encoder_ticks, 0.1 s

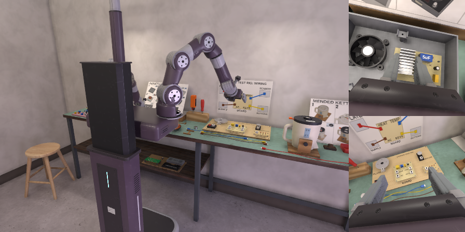R joints 38 17 30 103 131 34 27, 528 -430 291, 84 -12 -53, -14 -99 0, 94. L joints 17 44 66 33 -78 -11 -115, 624 319 48, 65 1 -76, 1 -100 0, 35. Torso joints 716. Base. Camera -793 -641 575, 86 43 -29, 44 -90 -1
2478,2237,2388,3219,3537,2438,2354,94,2242,2551,2799,2423,1165,1927,738,35,716,0,0,2048

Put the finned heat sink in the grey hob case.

2478,2237,2389,3219,3537,2438,2354,94,2242,2562,2801,2410,1169,1927,734,25,716,0,0,2048
